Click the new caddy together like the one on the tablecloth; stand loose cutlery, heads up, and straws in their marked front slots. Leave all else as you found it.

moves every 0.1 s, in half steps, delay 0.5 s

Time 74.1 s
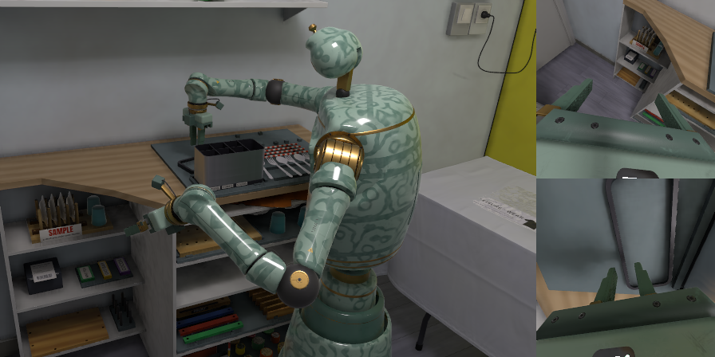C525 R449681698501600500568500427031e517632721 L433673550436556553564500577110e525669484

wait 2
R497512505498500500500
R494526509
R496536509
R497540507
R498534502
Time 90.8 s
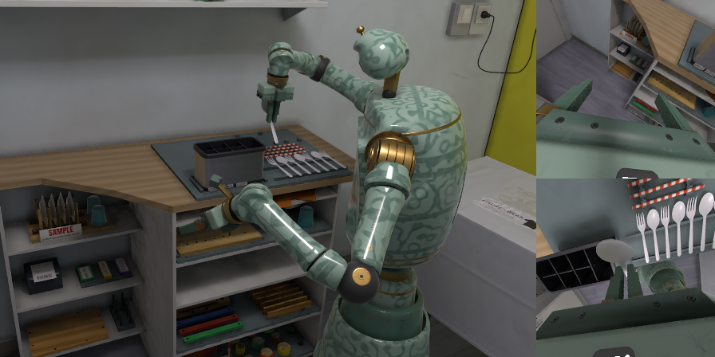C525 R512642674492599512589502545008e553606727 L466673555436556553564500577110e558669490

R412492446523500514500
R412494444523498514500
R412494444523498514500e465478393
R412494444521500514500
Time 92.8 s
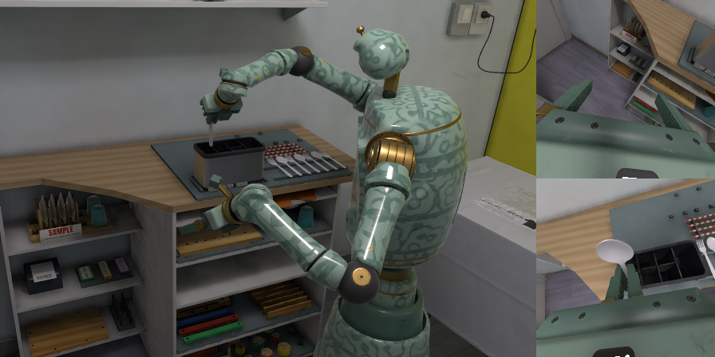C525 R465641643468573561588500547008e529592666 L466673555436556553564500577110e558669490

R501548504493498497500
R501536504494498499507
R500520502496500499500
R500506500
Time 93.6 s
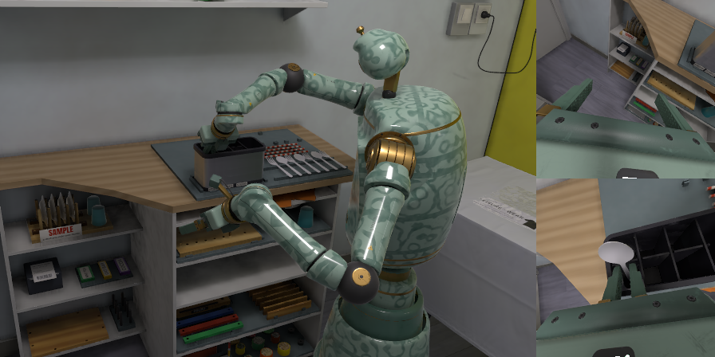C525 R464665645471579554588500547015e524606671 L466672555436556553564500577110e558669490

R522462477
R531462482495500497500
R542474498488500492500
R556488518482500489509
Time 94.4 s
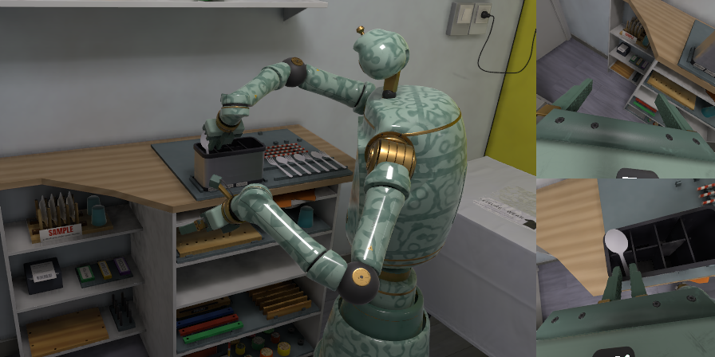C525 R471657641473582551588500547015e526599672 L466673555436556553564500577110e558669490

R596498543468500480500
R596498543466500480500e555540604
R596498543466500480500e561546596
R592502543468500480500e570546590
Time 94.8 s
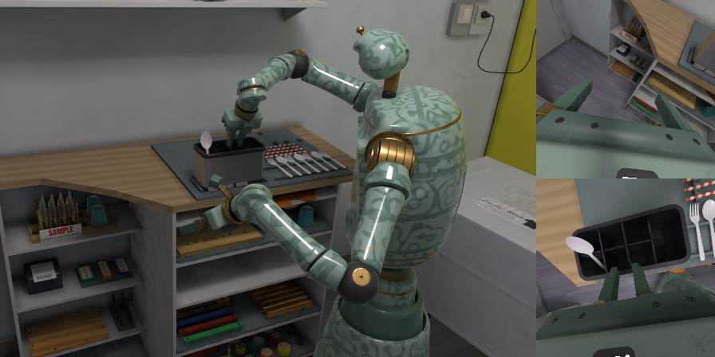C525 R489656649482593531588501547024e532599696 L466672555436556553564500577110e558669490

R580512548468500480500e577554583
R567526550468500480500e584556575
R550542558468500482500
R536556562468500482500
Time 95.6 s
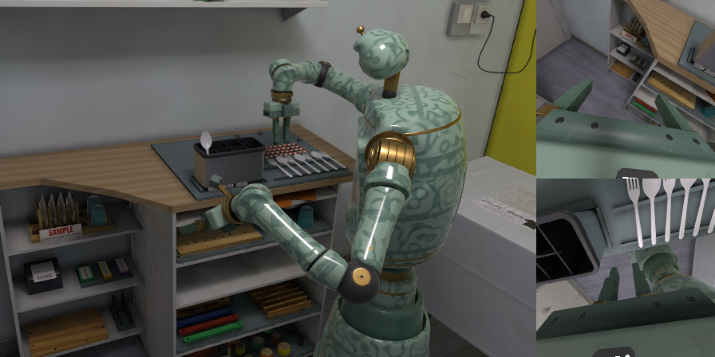C525 R523661669508598483588501547024e562618735 L466673555436556553564500577110e558669490

R517542544479500488500
R512526528486500492500
R507512515
hold
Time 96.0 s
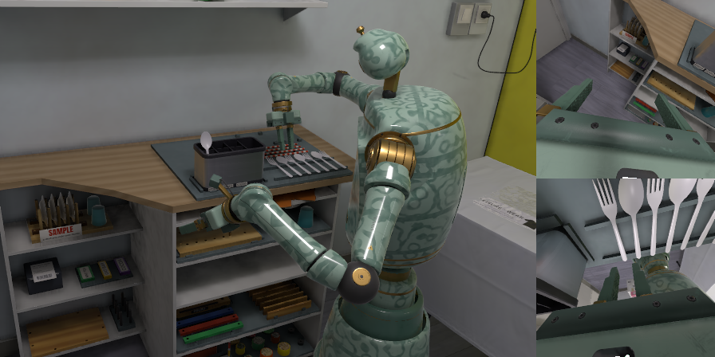C525 R530674683521589459589501547024e580627743 L466672555436556553564500577110e558669490

hold
hold
hold
hold
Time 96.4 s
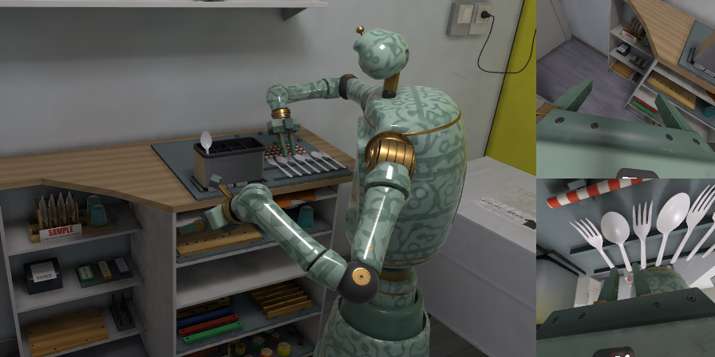C525 R532681690526582449588501547024e585628744 L466672555436556553564500577110e558669490

R502510498497500496500
R501522496493500495500
R499532496495500495500
R500534500497500496500
R502530500
R500524500
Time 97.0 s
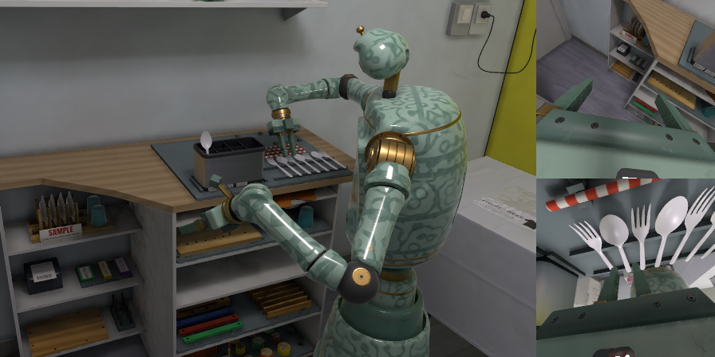C525 R532681690526582449588500547024e585629744 L466672555436556553564500577110e558669490

R500514500
hold
hold
R502500500500500502482
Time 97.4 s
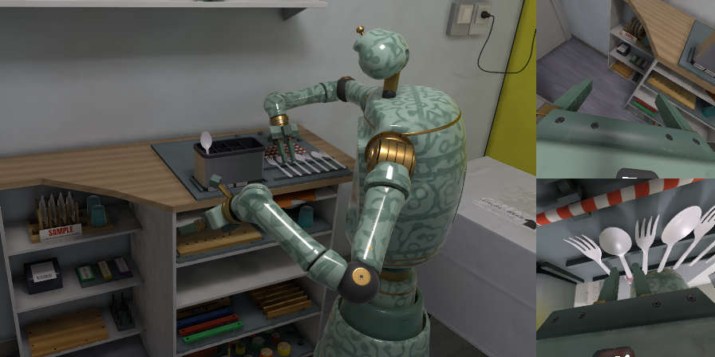C525 R532688689530579446588499547024e583631743 L466673555436556553564500577110e558669490

hold
hold
R500498500
R500496500
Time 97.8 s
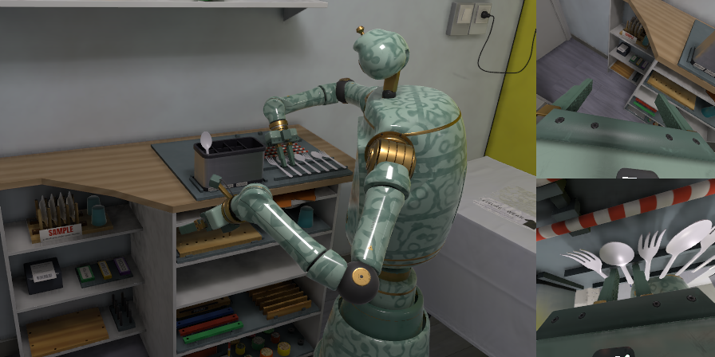C525 R532691689529579446588499547024e583632743 L466672555436556553564500577110e558669490

R500482500507500503500
R500462498513500506500
R495444493520500510500
R487434486527500515500
R480432481530500517500
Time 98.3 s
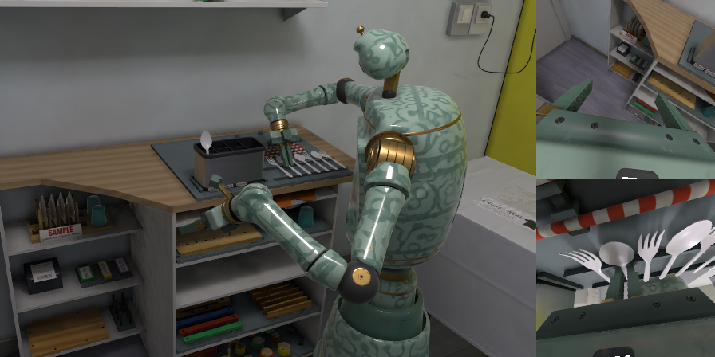C525 R532691689529579446588499547008e583632743 L466673555436556553564500577110e558669490

R473434477532500516500
R471436475534500516500
R471434475532500518500
R473432477532500518500
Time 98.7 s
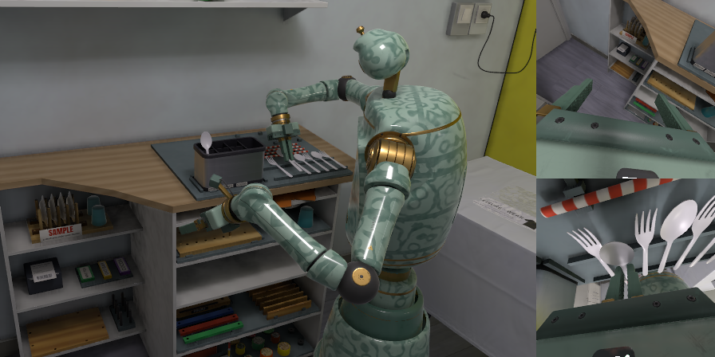C525 R531681688524587457588499547008e583628744 L466672555436556553564500577110e558669490

R473432477534500518500e441444471
R471432477534500516500
R471432477532500516500
R471432475532500518500
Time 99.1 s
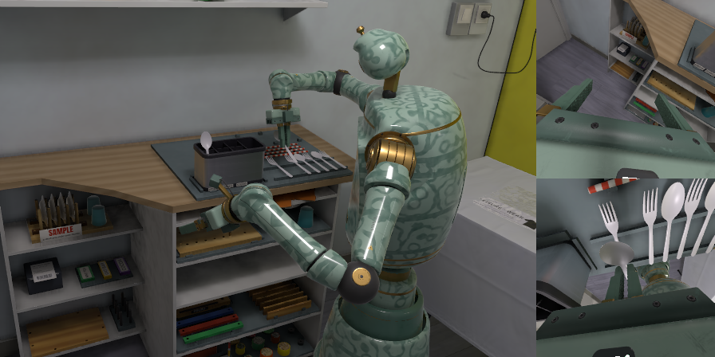C525 R525667684512597480589499547008e572622741 L466673555436556553564500577110e558669490

R469432475532500518500
R459442469532500516500
R446456464529500515500
R430474454527500515500
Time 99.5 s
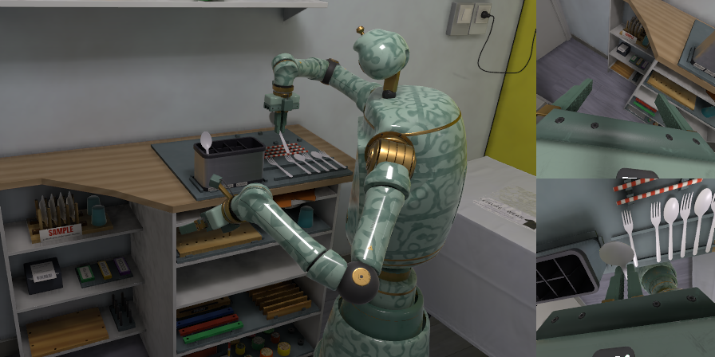C525 R519652679498600505589499546008e560608733 L466673555436556553564500577110e558669490

R416486447525498515500
R410492444525498514500
R407494443523500514500
R407496443523500514500
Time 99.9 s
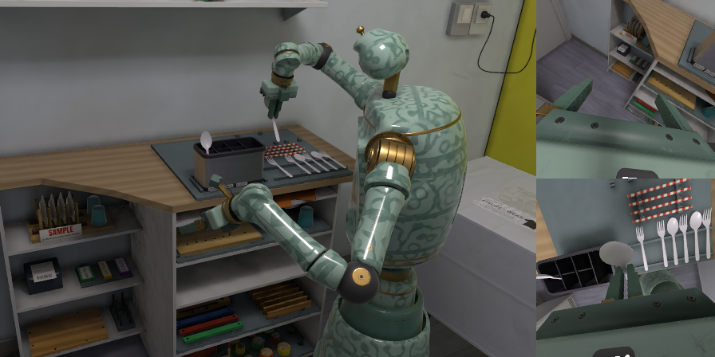C525 R512640673487596526589500546008e552596723 L466672555436556553564500577110e558669490

R408496444523498514500
R412494446523498514500
R419494450521498512500
R439496461516498509500
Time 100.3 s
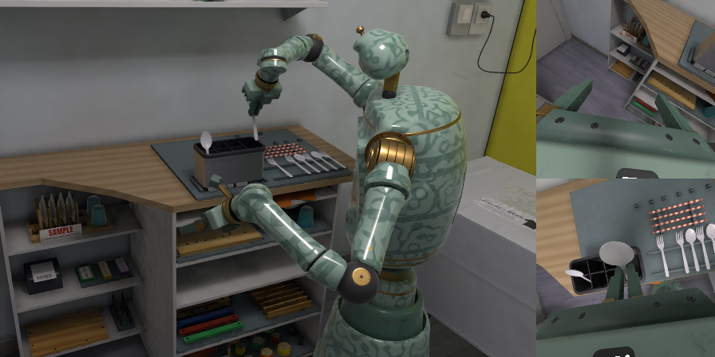C525 R492636661476585547589499546008e538586696 L466673555436556553564500577110e558669490

R461500475509498506500
R480500490
R494502499500498502500
R500502500
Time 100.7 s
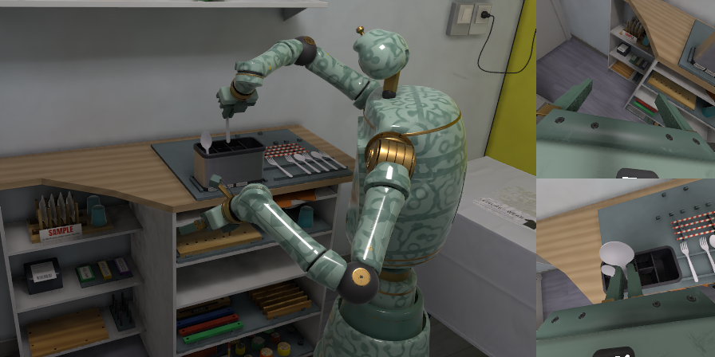C525 R472634648469573561589499546008e531587670 L466673555436556553564500577110e558669490

hold
hold
hold
R502516502
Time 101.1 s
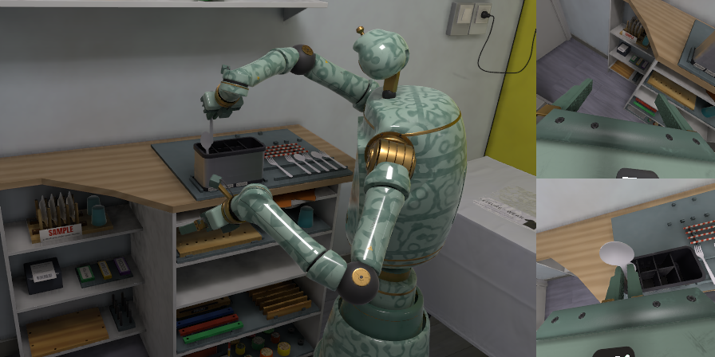C525 R464634644466568565589500546008e530589663 L466673555436556553564500577110e558669490

R502534502
R503554504498500498500e493514503
R503566504495500497500e490524510
R503568504493500497500
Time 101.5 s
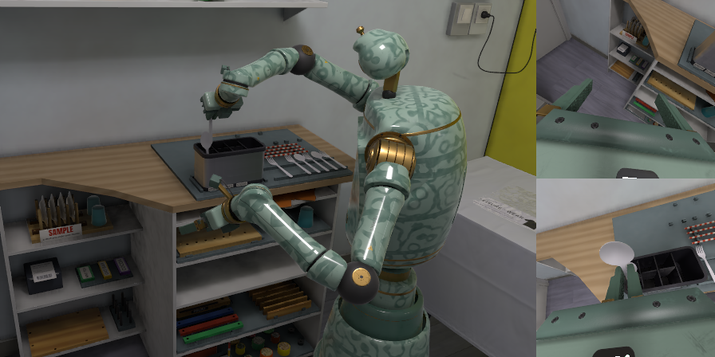C525 R464634644465568565588500547008e530589663 L466673555436556553564500577110e558669490

R501566504493500495500
R499562504491500496500
R500558502491500496500
R500548502491500496500
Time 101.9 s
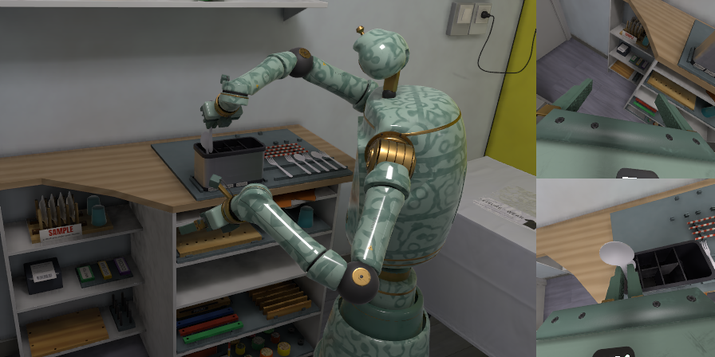C525 R465645644466569564588500547008e528593664 L466672555436556553564500577110e558669490

R500536502493500497507
R500518502
hold
hold
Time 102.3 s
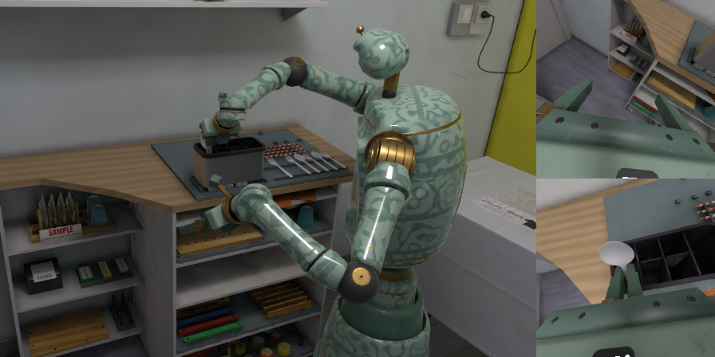C525 R465658645468573560588500547008e526599667 L466673555436556553564500577110e558669490

R502496498
R506486491
R513474481
R522464475498500498500
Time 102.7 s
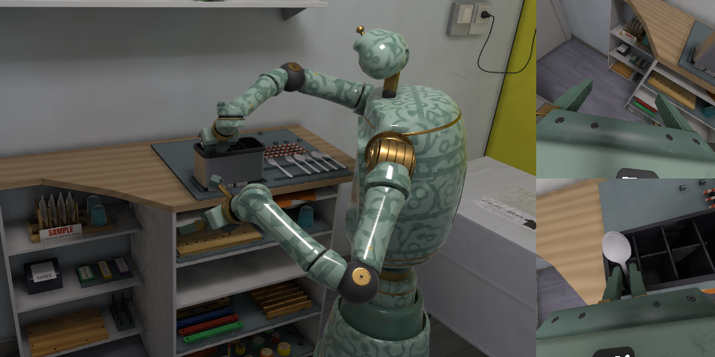C525 R465664645470576558588500547015e525604669 L466673555436556553564500577110e558669490

R528464478495500497500
R540474496491500496500
R554488516484500493500
R571494531477500488500e512494593
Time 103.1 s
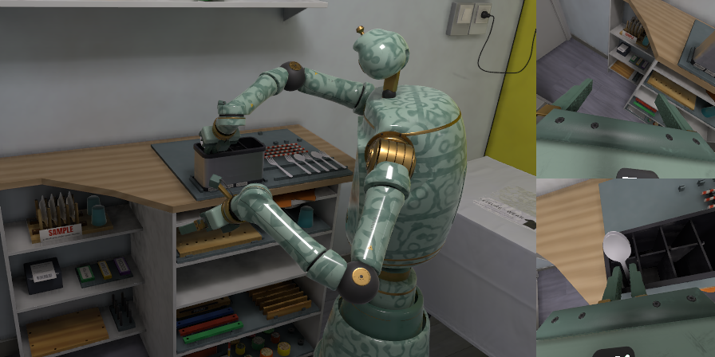C525 R466662643470576558588500547015e525602668 L466673555436556553564500577110e558669490

R585498541472500483509
R592500545470500481500
R594500545468502484500
R594500545468502482500
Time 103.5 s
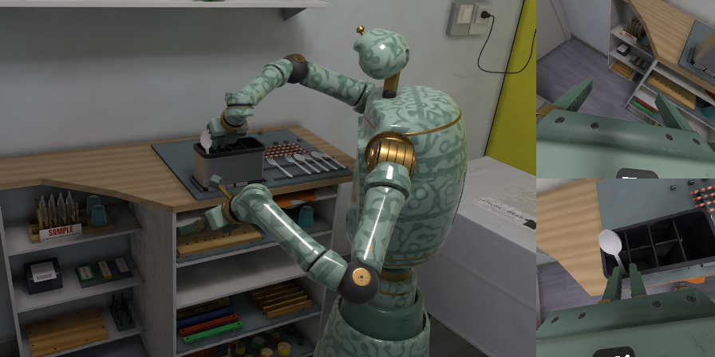C525 R474656642472581552588500547015e527596674 L466673555436556553564500577110e558669490

R595500547468500482500
R595500547470500481500
R595500547470500481500
R587510550468500482500e579556593
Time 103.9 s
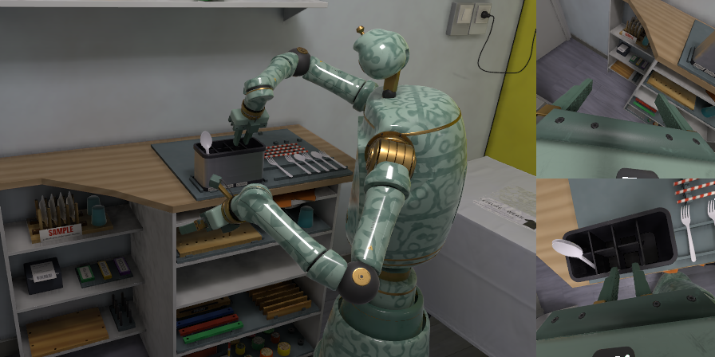C525 R491656650481592535588500547024e531597693 L466673555436556553564500577110e558669490

R578522556468500482500
R569536562468502480500
R561546564470502481500
R555550565470500481500
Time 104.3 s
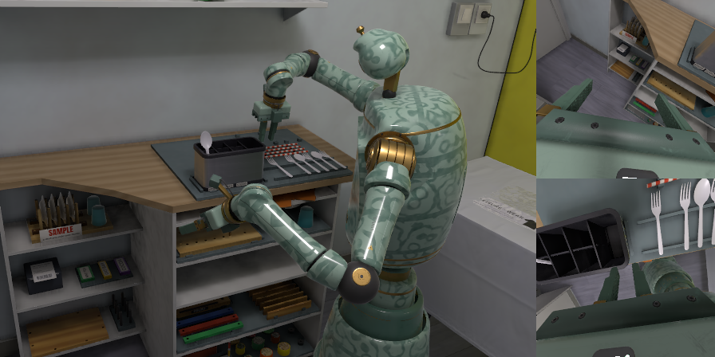C525 R514655661494599510588501547024e547605722 L466673555436556553564500577110e558669490

R554550567470500481500
R554550567470500483500
R553550565471500485500
R551546563471500485500
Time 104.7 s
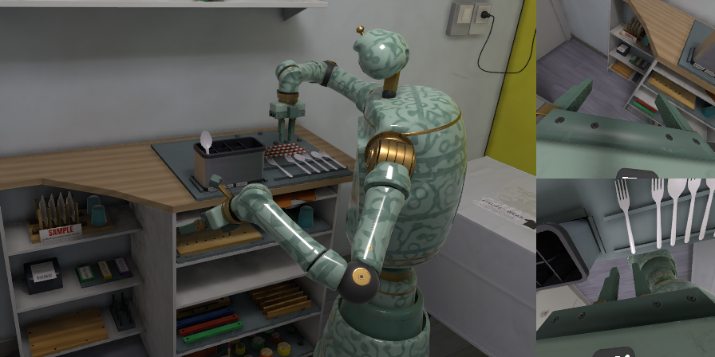C525 R529662674507599486588501547024e568618739 L466672555436556553564500577110e558669490

R546540556475500485500
R535530542482500489500
R522520528489498494500
R511510514495498497500
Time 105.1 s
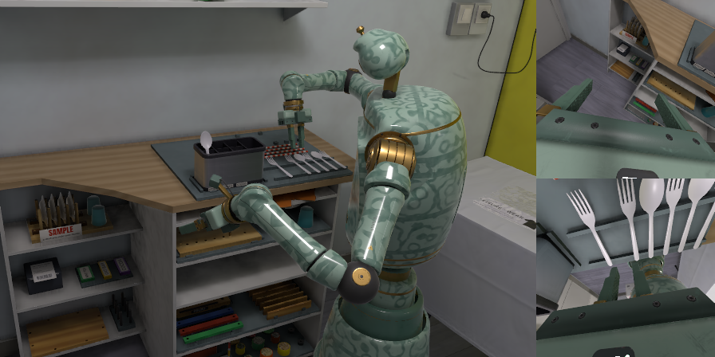C525 R541673688519591463588500547024e593624746 L466672555436556553564500577110e558669490

R503502504500500498500
hold
hold
hold
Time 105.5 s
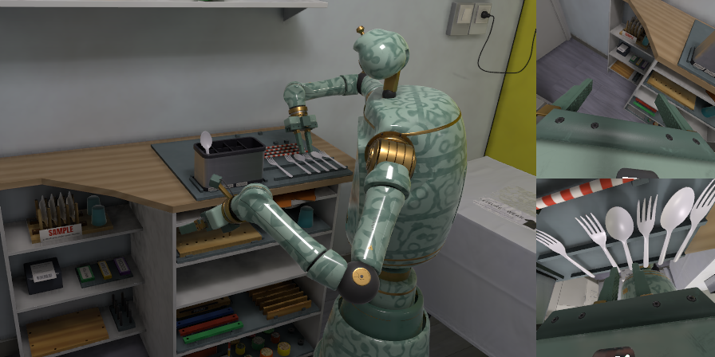C525 R548680698526582450588501547024e603624746 L466672555436556553564500577110e558669490

R502510498498500498500
R503522495495502497500
R504532497495502497500
R502534500
R500530498
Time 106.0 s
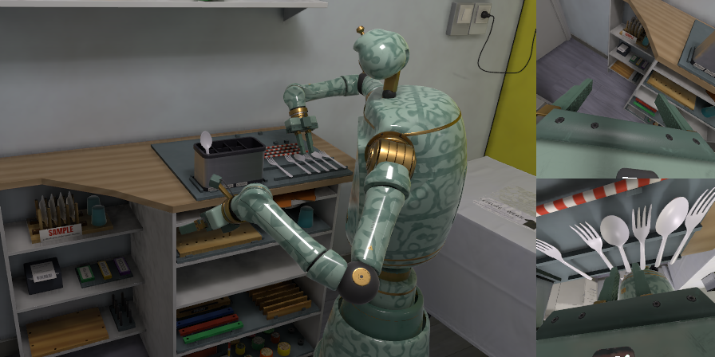C525 R549681699527582449588500547024e603625746 L466672555436556553564500577110e558669490

R500524498500500500500
R502514500
hold
hold
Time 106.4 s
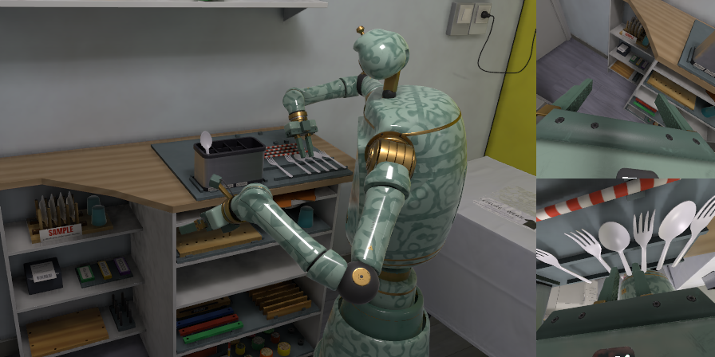C525 R549686698528580447589499546024e602626746 L466672555436556553564500577110e558669490

R500500500500500500482
hold
hold
hold
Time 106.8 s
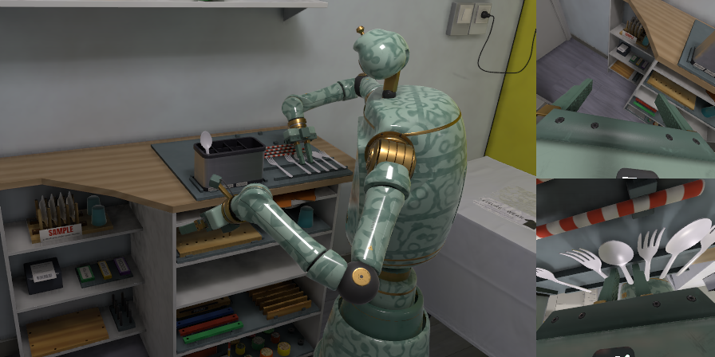C525 R549691698528580447589499546024e601627746 L466672555436556553564500577110e558669490

R500496500
R500480500507500503500
R500462498513500506500
R490448492518500511500
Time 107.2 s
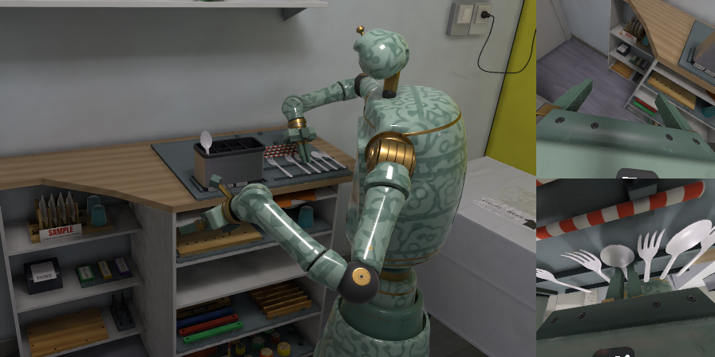C525 R549691698528580447589499546008e601627746 L466672555436556553564500577110e558669490

R478440482523500514500
R464436472529500515500
R453434466532500516500
R446434464532500516500e424482494
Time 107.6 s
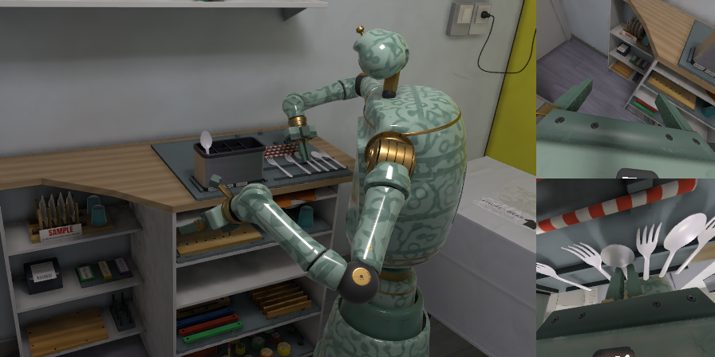C525 R549688698527582449589499546008e601626746 L466673555436556553564500577110e558669490

R446434464532498518500
R446434464534498518500
R448434463532500518500
R446432464532500518500
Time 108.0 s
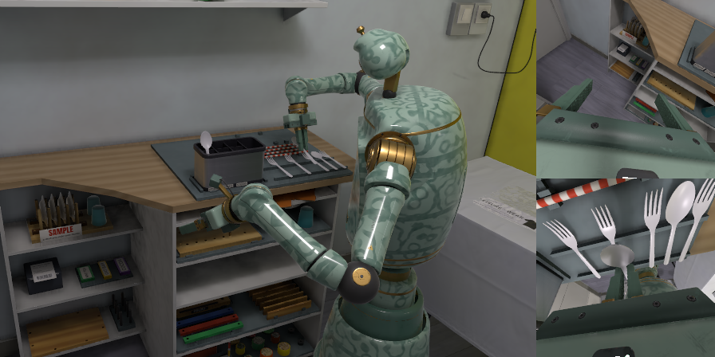C525 R543675694518593467589499546008e599624746 L466672555436556553564500577110e558669490

R448430463532500516500
R448430463532500516500
R446432464534500518500
R437440459534500518500
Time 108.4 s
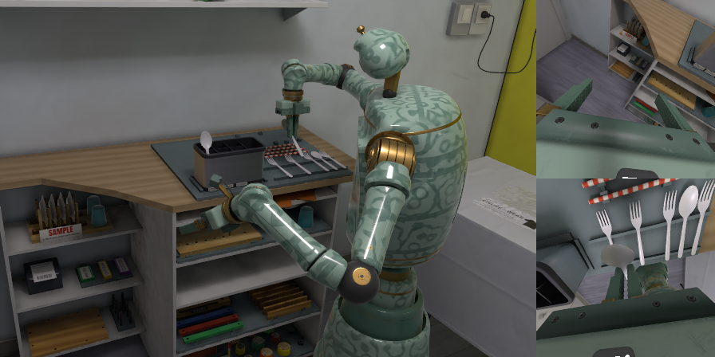C525 R529658685503600494588500547008e575617741 L466673555436556553564500577110e558669490

R428452453532500518500
R417470449528500517500
R410486446525498515500
R408494444523498514500e451462395
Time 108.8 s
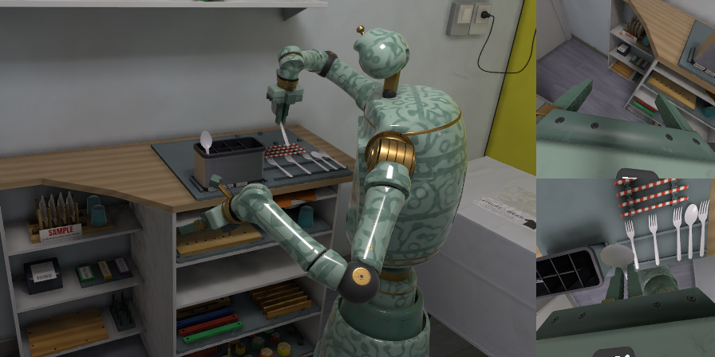C525 R517643677490598520589500546008e556601729 L466673555436556553564500577110e558669490

R409494442523500514500e456470390
R409494442523500514500
R410494444523498514500
R412496448523498512500
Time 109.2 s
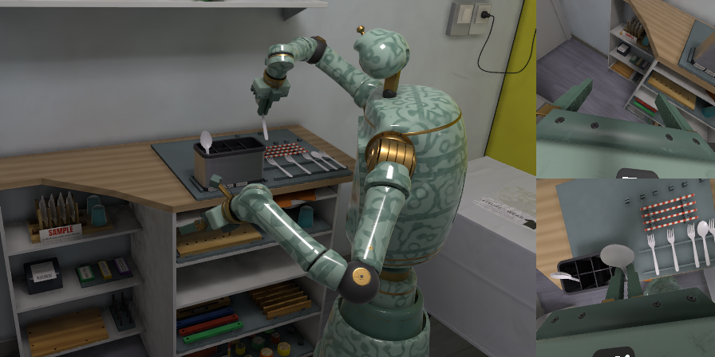C525 R502636667480590539589500546008e546591714 L466673555436556553564500577110e558669490

R419496450521498512500e480510388
R438498461514498510500
R461498475509498506500
R480500490
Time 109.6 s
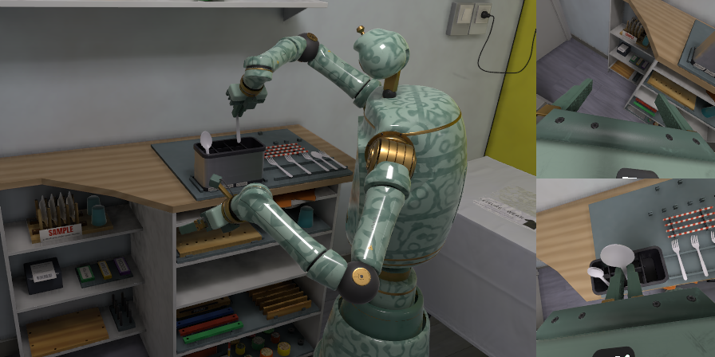C525 R482635654472579554589500546008e536584689 L466672555436556553564500577110e558669490

R494502499500498502500
hold
hold
hold
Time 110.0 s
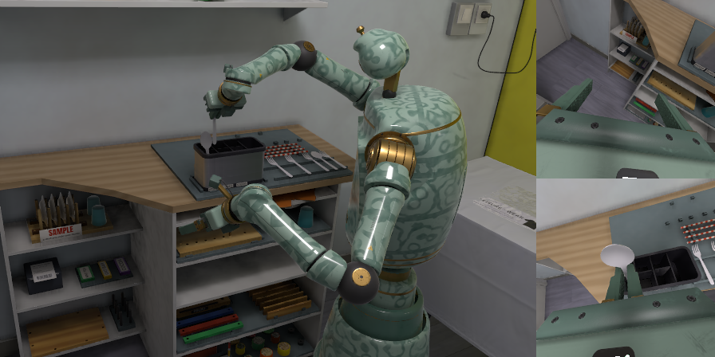C525 R465634644466568565589500546008e531587663 L466673555436556553564500577110e558669490

hold
hold
R502516502
R502536502500500498500
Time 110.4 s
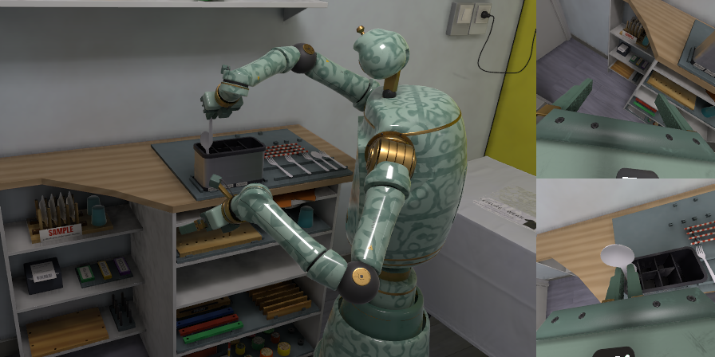C525 R464634644465567565588500547008e531587662 L466673555436556553564500577110e558669490

R502554502498500498500
R504566501495500497500
R503568504493500495500
R501566504489500496500
R499562504489500494500
R501558504489500494500e486544521
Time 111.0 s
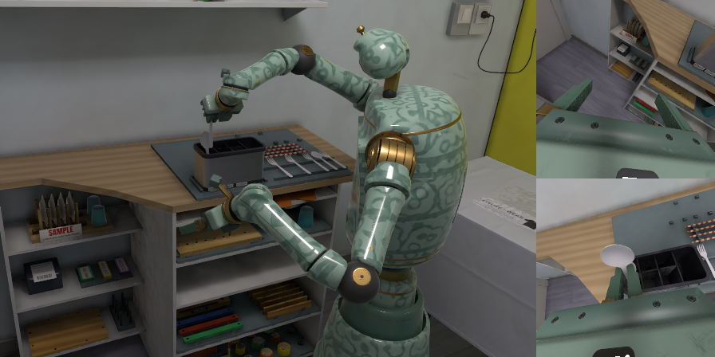C525 R465640644466568565588500547008e529591664 L466673555436556553564500577110e558669490

R501548504491500496500
R500538502493498497507
R500520500496500499500
R502502498498500498500
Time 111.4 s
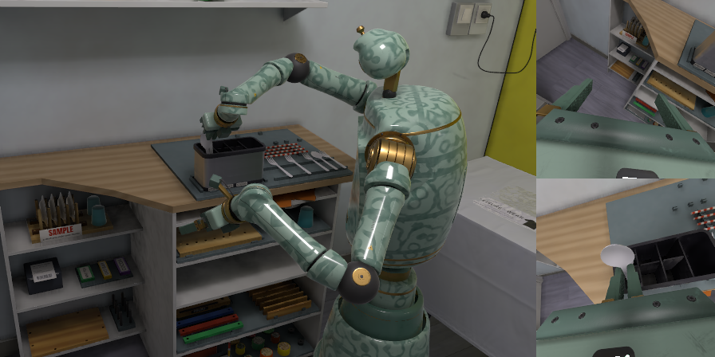C525 R465655645468573561588500547008e526599667 L466673555436556553564500577110e558669490

R506484491
R513472481
R522464477498500500500
R529462480496500499500
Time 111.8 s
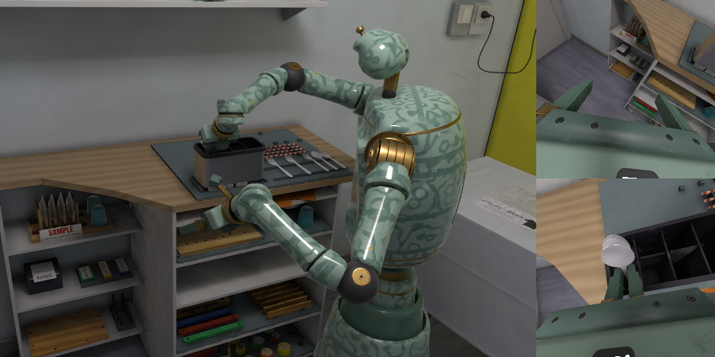C525 R465664645470577556588500547015e524605670 L466673555436556553564500577110e558669490

R542474498491500496500
R556486518486500492510
R574494535479500488500
R588498544475502485500
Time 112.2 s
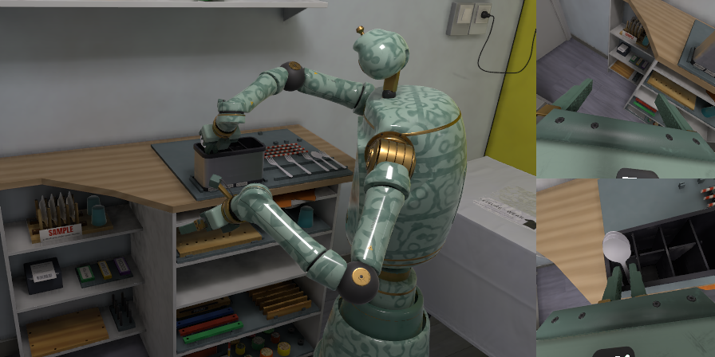C525 R466662643471578556588500547015e525603669 L466673555436556553564500577110e558669490

R597500547473502485500e531514616
R599500546473500485500
R597500547472500483500
R597500547472500483500
